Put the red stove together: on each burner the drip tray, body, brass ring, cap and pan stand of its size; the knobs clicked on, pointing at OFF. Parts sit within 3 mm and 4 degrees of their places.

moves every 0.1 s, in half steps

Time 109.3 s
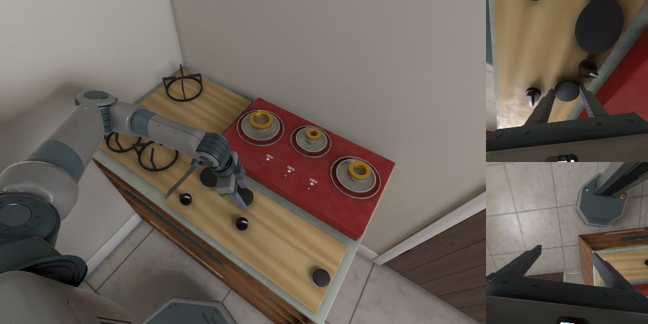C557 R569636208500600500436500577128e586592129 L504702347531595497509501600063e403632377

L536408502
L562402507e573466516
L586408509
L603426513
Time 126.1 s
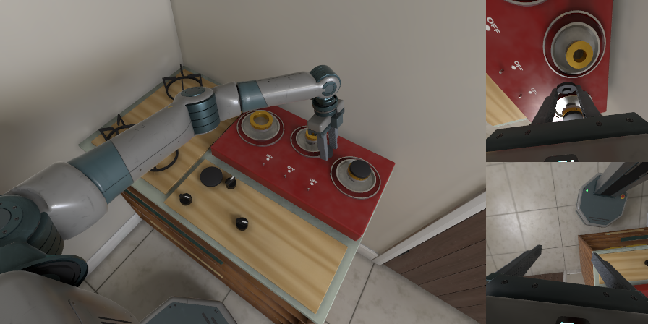C557 R569637208500600500436500577128e586592128 L575679377526595485565494576047e473619366

L464500476528498535500
L464504476528498535500
L464504476528498535500
L462504476528498535500
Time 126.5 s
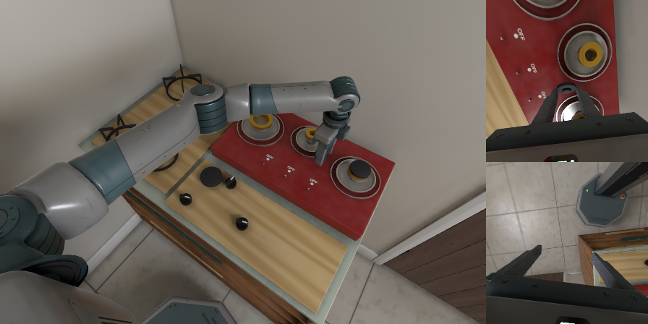C557 R569637208500600500436500577128e586592128 L569680373505600502565495576047e479615363

L462504476526498535500e552480465
L464504476526498535500e557482460
L464502476528498535500
L464502476528498535500
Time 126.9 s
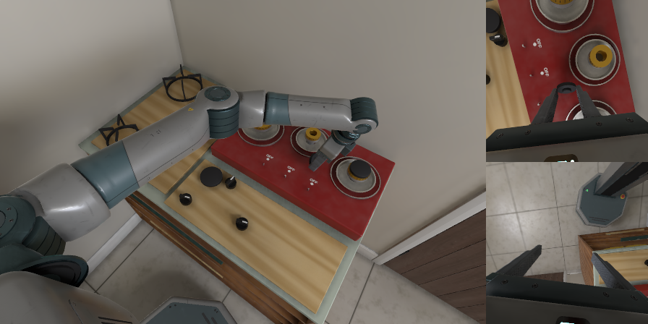C557 R569637208500600500436500577128e586592129 L563682368484597518565497576047e487612358

L464500476528496535500
L464500476526496537500
L463500474526498537500e559496438
L465498474526498537500e557490434
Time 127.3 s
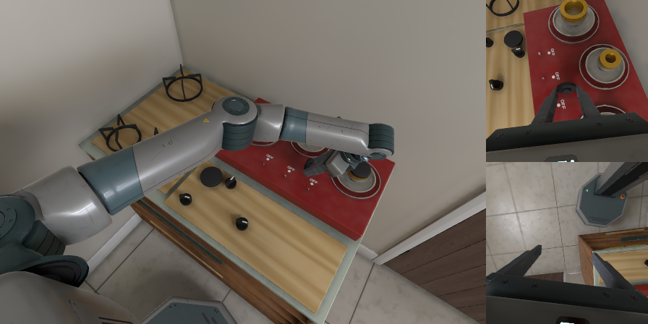C557 R569637208500600500436500577128e586592129 L558682365466589530564499577047e496612349

L465496474528498535500e558490432
L468494476527498533500e554494429
L472494479523498529500e549498433
L480496484514498520500e531498451
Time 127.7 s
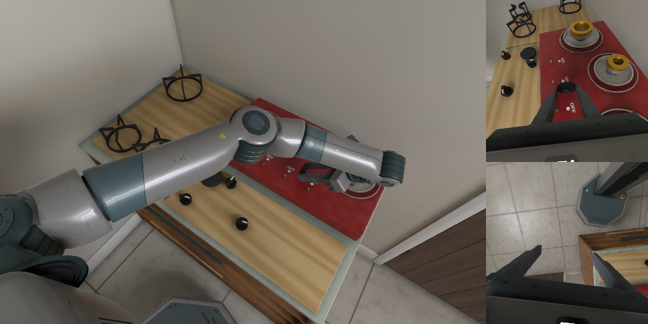C557 R569637208500600500436500577128e586592129 L553682360447573544564500577047e505610339

L485498488e521496472
hold
hold
hold
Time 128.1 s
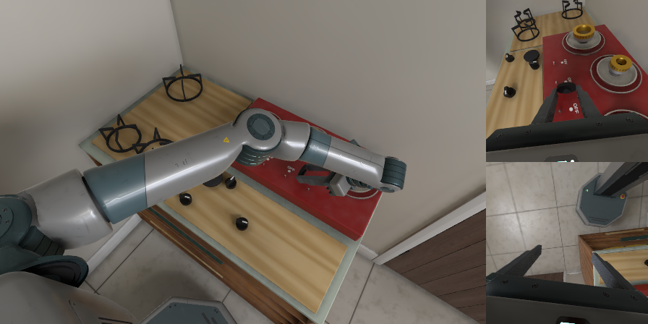C557 R569636208500600500436500577128e586592129 L552682359445571544563500578047e507609336

hold
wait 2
L496506500502500500500
L496514500e508510485
L496520500e508508483
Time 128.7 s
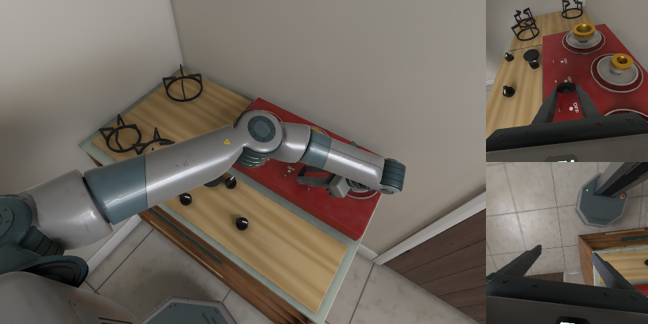C557 R569637208500600500436500577128e586592129 L552684359445570545563500577047e507610335

L496518500e510502483
L496512502
L496508502
hold
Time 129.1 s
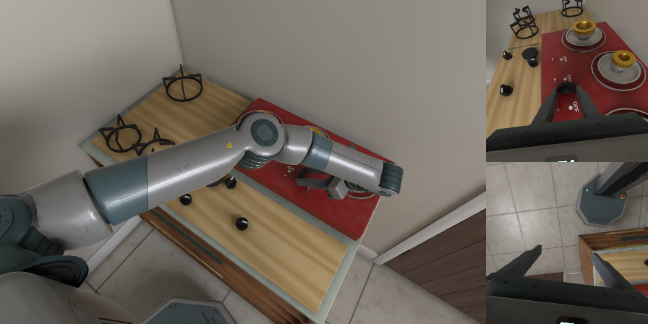C557 R569637208500600500436500577128e586592129 L552686359445570545563500578047e508610334

hold
hold
L496500500500500500512
hold
hold
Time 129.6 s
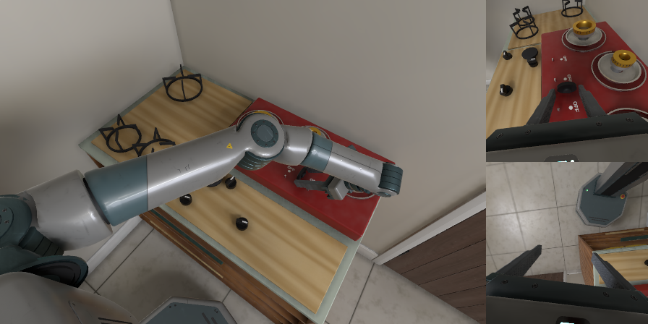C557 R569637208500600500436500577128e586592129 L551687359445570545563500577059e508610334

hold
hold
hold
L498498500496500498500
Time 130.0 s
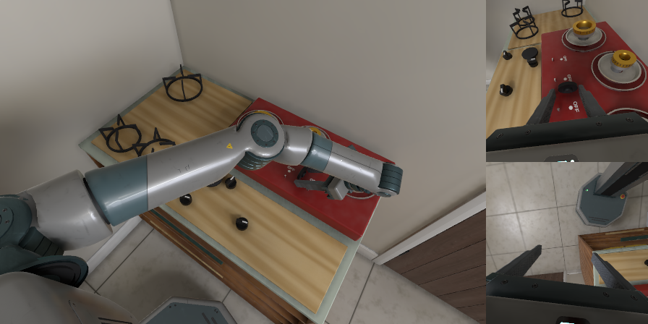C557 R569637208500600500436500577128e586592129 L551687359445570545563500578059e508610334

L498498500493500491500
L496496500488500485500
L496494502480500476500
L496494500475500469500
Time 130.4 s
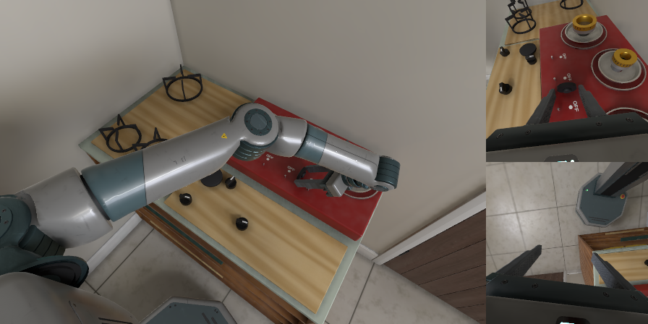C557 R569637208500600500436500577128e586592129 L552686359451577541563500577059e504607340

L496494500471500467500
L496494500470500465500
L496494500470500465500
L496494500470500465500
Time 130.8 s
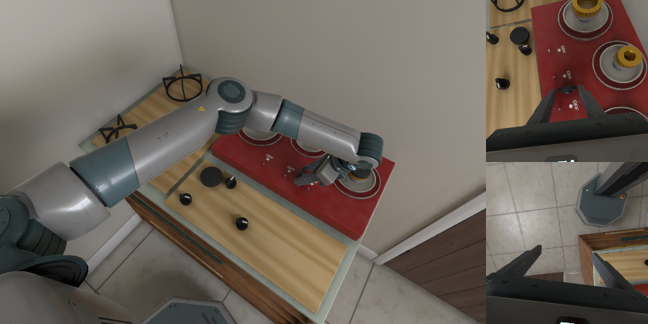C557 R569636208500600500436500577128e586592129 L551686359468591527564499577059e491603355

L496494500469500467500e425496564
L496496502469500467500
L496496502471500467500
L494496501472498465500
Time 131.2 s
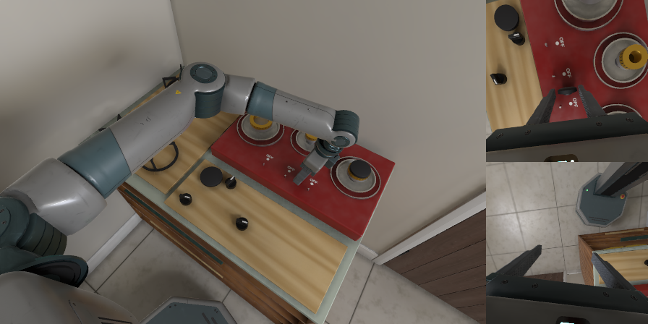C557 R569637208500600500436500577128e586592129 L551685359488599510564500577059e477603367

L494498501472498465500
L496498504470500465500
L496498502470500465500
L496498502470500465500
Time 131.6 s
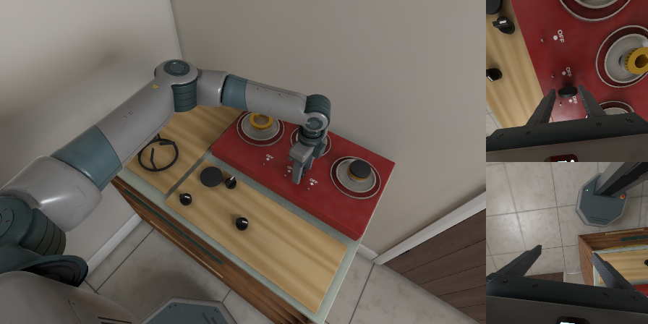C557 R569636208500600500436500577128e586592128 L551685359509599493563500577059e461608375

L494498501472500465500
L494500501471500467500e421536522
L496500502471500467500
L496502502472500465500
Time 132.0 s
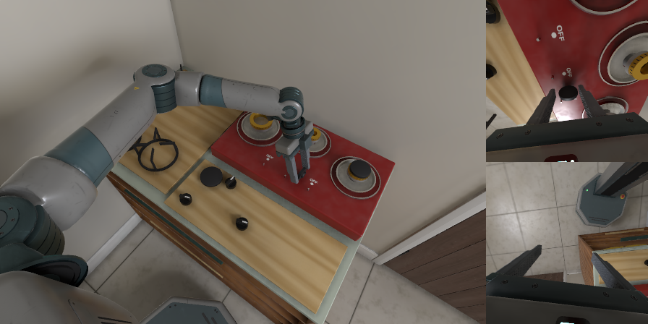C557 R569636208500600500436500577128e586592128 L550685360528593477563500577059e446614379

L496500502472500465500
L496502502472500465500
L498500502472500465500
L498502502475500469500
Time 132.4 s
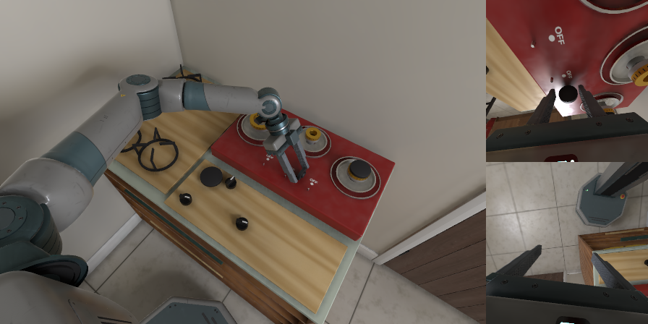C557 R569636208500600500436500577128e586593129 L550685360546580462564500577059e434623380

L498500502480498476500
L498500500488498485500
hold
hold
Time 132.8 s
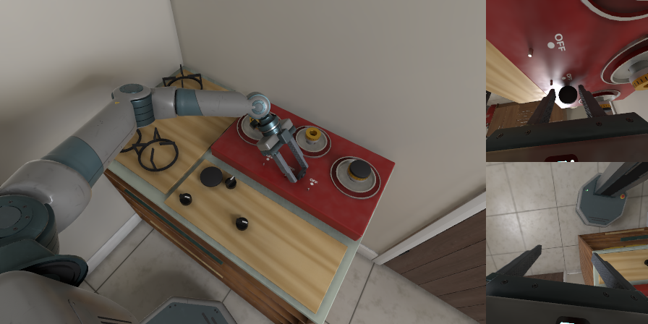C557 R569636208500600500436500577128e586593129 L550686360555571456563500578059e429628379

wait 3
L498498498
L500498498
hold
L500498498
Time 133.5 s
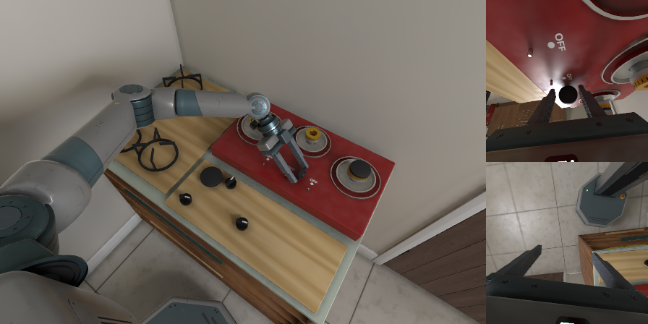C557 R569636208500600500436500577128e586593129 L550686360555571456563500578059e429628379

hold
hold
L498498500
L498498502500502500475
hold
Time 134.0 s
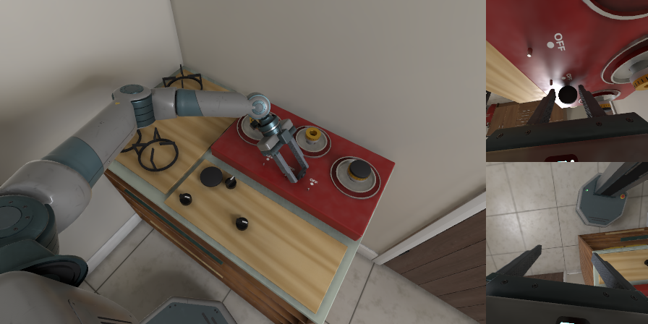C557 R569636208500600500436500577128e586593129 L550686360555571455563500577059e429628379

L498498502
hold
hold
hold
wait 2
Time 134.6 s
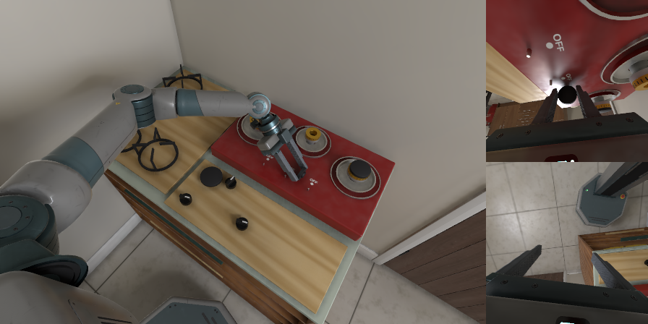C557 R569636208500600500436500577128e586593129 L550686361555571455564500577047e429628379

L498486500
L498476500502500502500
L496466500509504509500e519464508
L492466499516510518500e537450508
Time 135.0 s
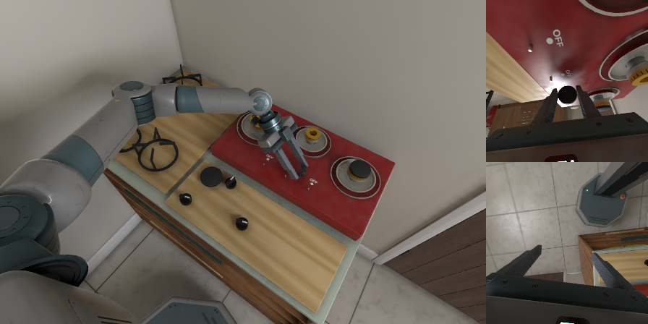C557 R569636208500600500436500577128e586593129 L550682361552573456564500577047e430626379

L492464503524514525500e553438508
L491464507527518531500
L493464511531518531500
L494462515533518532500
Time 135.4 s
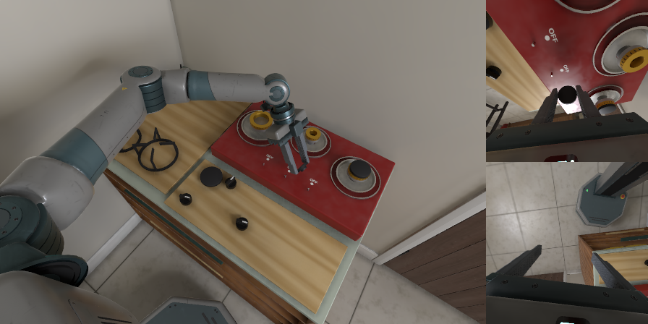C557 R569637208500600500436500577128e586592129 L549677362534587465572500569047e439615380

L498464520533518530500
L501468526535518530500
L507474533535520528500
L510480539537520526500
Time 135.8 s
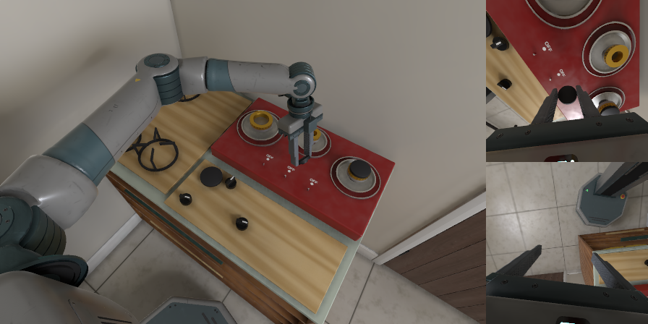C557 R569636208500600500436500577128e586592129 L550672367514597481579500561047e452605378

L512486541537518526500
L513490544538518524500
L513494546538518524500e578464462
L515496546538518522500
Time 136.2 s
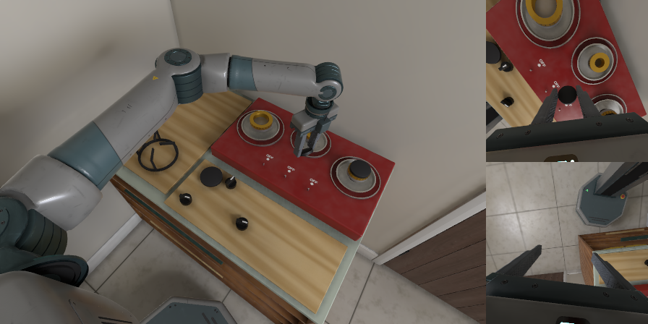C557 R569636208500600500436500577128e586592129 L552671374498600502586500552047e466599373

L515496546540518520500
L517496546540518520500
L517494546540520518500
L519494546540520518500
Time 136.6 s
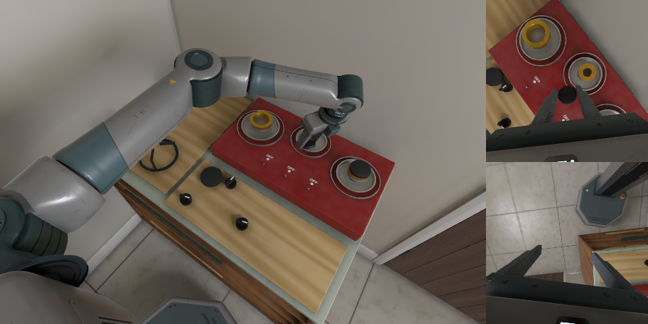C557 R569637208500600500436500577128e586592129 L556671383488596526591500542047e478595366

L519494546542520517500
L519494546543518515500
L519492546543518513500
L519492546543518513500
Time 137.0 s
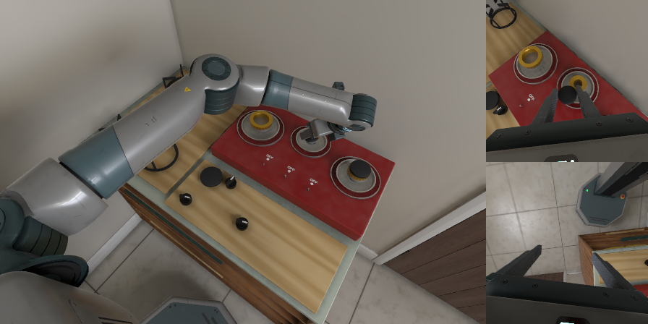C557 R569637208500600500436500577128e586592129 L559670391483585551595500531047e486594360

L520494542541518512500e542504462
L520496538537518510500
L518498534527512507500
L515502528
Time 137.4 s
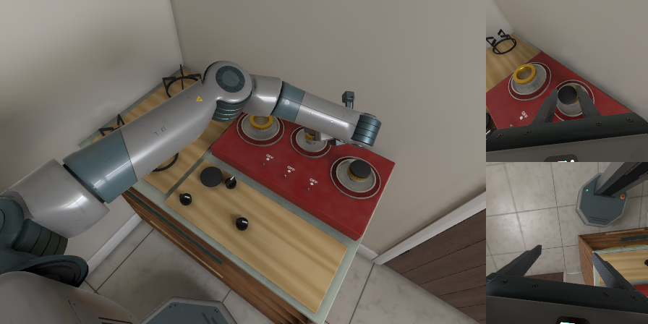C557 R569637208500600500436500577128e586592129 L563670397484572568597500523047e492595355

L510506521506502501500
L506506515
hold
hold
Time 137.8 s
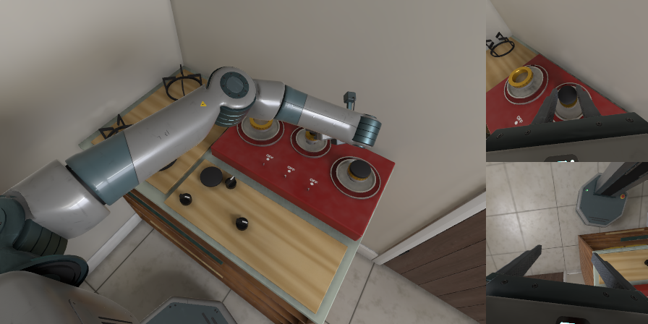C557 R569637208500600500436500577128e586592129 L565671400484570569598500522047e494597353

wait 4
L494498501
hold
hold
hold
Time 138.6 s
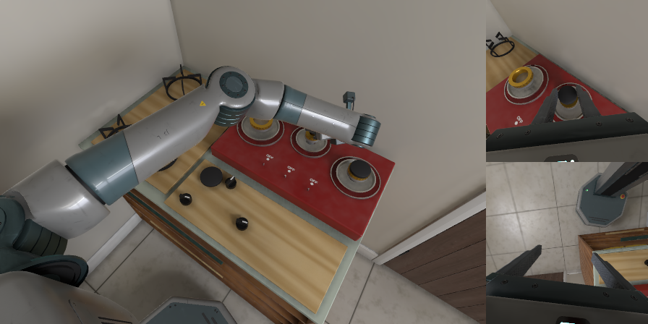C557 R569637208500600500436500577128e586592129 L564671400484571569597500522047e493597354

hold
L496506500
L496516500
L496522500
L498522500
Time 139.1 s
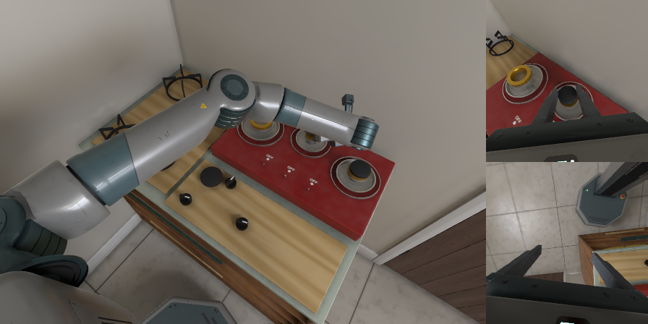C557 R569637208500600500436500577128e586592129 L564674400484571569597500522047e494598353

L498518500
L498512498
hold
hold
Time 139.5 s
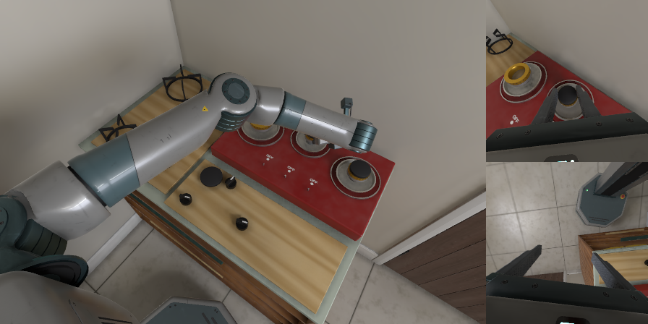C557 R569637208500600500436500577128e586592129 L564676400484570569597500522047e494600353

hold
hold
L498498498
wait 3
L496500498498500500510
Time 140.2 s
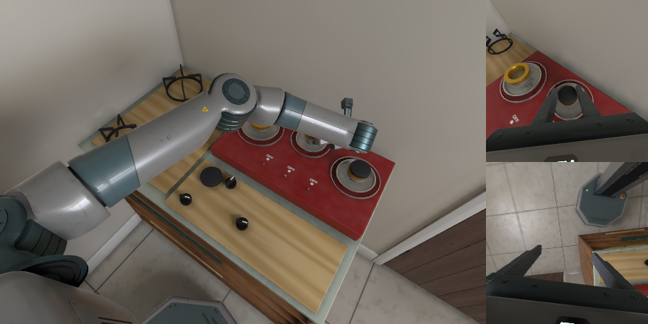C557 R569637208500600500436500577128e586592129 L565676400484570569597500522047e494600353

hold
hold
L496498502500500500500
L496494502
L496482502
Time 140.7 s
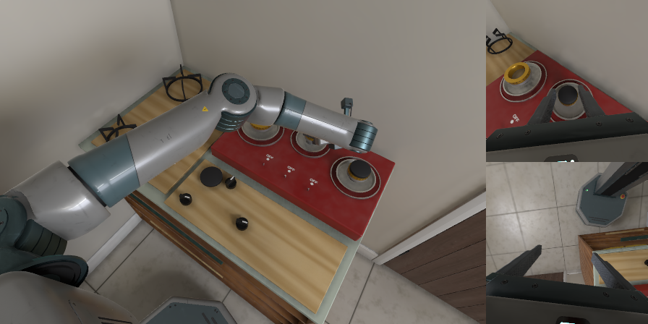C557 R569637208500600500436500577128e586592129 L564676399484571569597500522057e494600353

L496468500
L486458497496492500500
L471456491492484497500
L436462479485468494500
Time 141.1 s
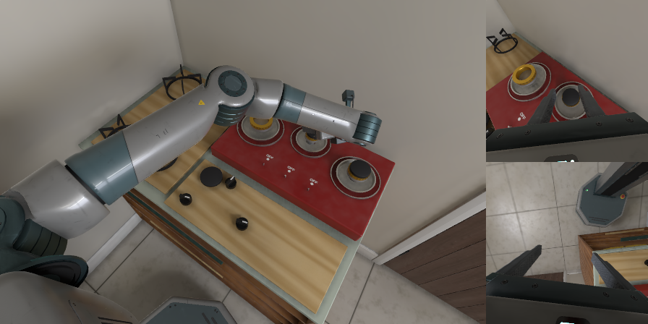C557 R569637208500600500436500577128e586592129 L562670398481573566596500528057e493597354

L403470467479454492533e458474540
L376488460475442489500e436480553
L364504455473436487500
L360518451474434483500
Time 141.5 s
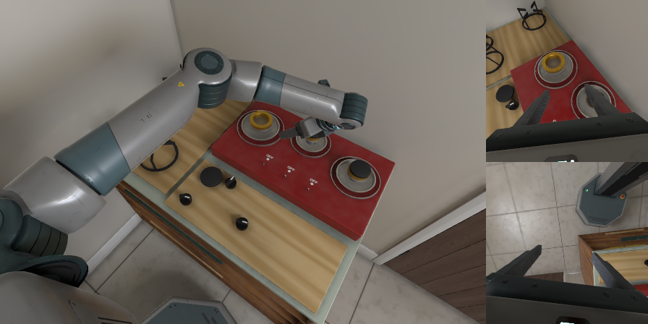C557 R569636208500600500436500577128e586592129 L542668392468583546582499557090e482593363

L362524451476434481500
L362528451478434480500e380520570
L364528451480434478500e368520564
L366528451480434476500e355524559
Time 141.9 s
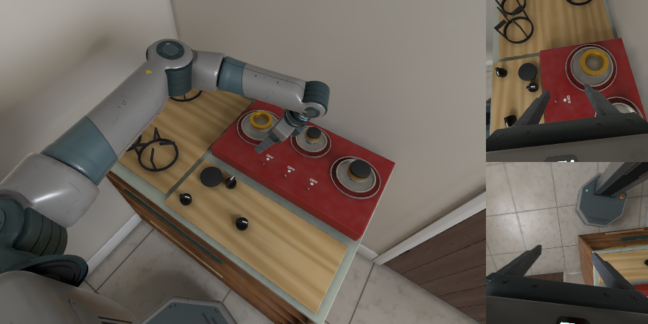C557 R569637208499600500436500577128e586592128 L519673383467592523555499584090e461595375

L368528452483434474500e344528552
L370528454485432472500e335524543
L372530454489432471500
L376532456493434469500
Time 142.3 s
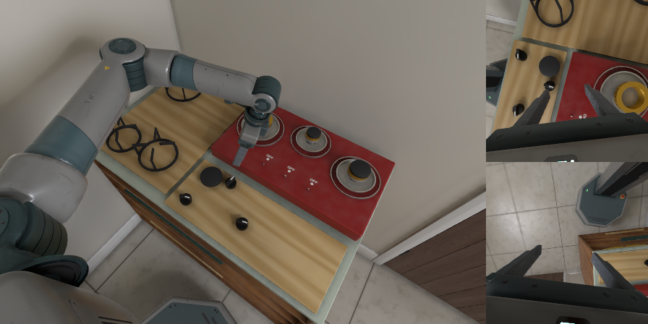C557 R569637208500600500436500577128e586593129 L498678376478597505518499598090e433599383

L378536457495434469500
L385546462497436472500
L397556467499440474500
L426556476500454478500
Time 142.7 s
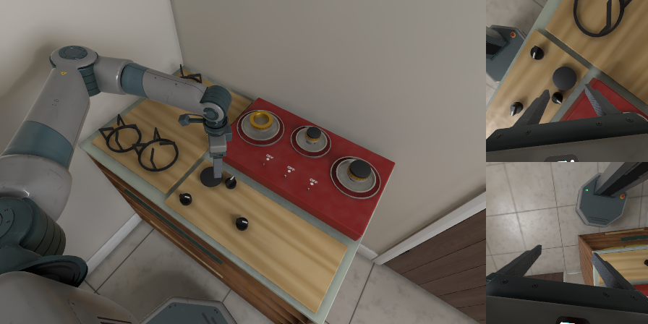C557 R569636208500600500436500577128e586593129 L479686370495600500481499598090e403604383

L455550485502468484500
L479536492501482492500
L490524497
L496512498
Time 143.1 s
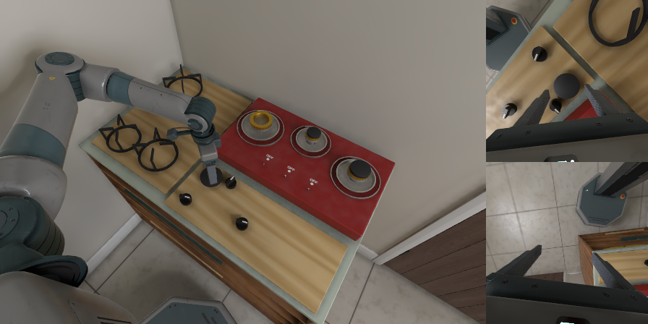C557 R569636208500600500436500577128e586593129 L475692368500600500470500595090e393606381

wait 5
L500498498
hold
hold
hold
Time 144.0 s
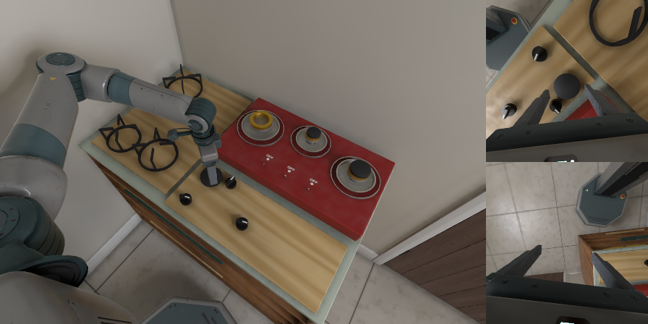C557 R569636208500600500436500577128e586593129 L475693368500600500470500595090e393607381

L500510498
L502522498e512504501
L502538498e516510502
L500546500
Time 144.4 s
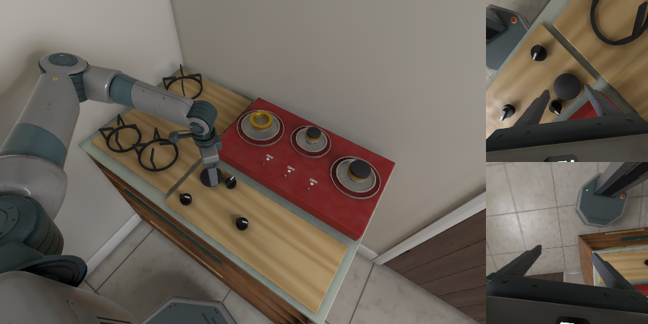C557 R569636208500600500436500577128e586592129 L476696368500600500470500595090e394607381

L500544500
L498534498
L498520498
hold
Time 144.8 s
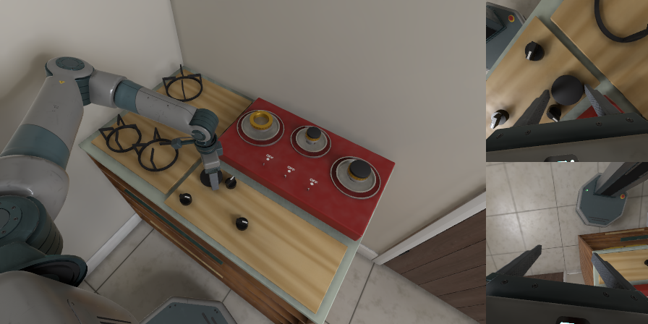C557 R569636208500600500436500577128e586592129 L476703368500600500470500595090e396610381

hold
hold
L500498500500500500476
hold
hold
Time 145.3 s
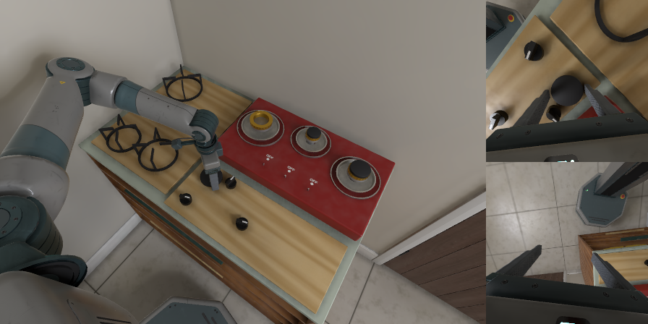C557 R569636208500600500436500577128e586592129 L476703368500600500470500595090e396610381

hold
hold
hold
hold
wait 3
